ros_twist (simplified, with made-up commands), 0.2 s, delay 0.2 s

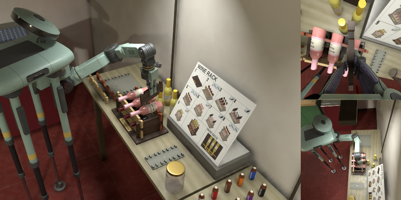R 438 -522 258, 9 -6 -99, -8 -100 5, 12. Base. Camera -630 -1403 1238, 61 51 -60, 65 -76 1

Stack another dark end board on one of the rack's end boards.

twist: {linear: {x: -0.102, y: -0.072, z: -0.087}, angular: {x: 0.11, y: 0.17, z: -0.44}}
gripper: {position: 0.000}
cmd_vel: {linear: {x: 0.000, y: 0.000}, angular: {z: 0.00}}
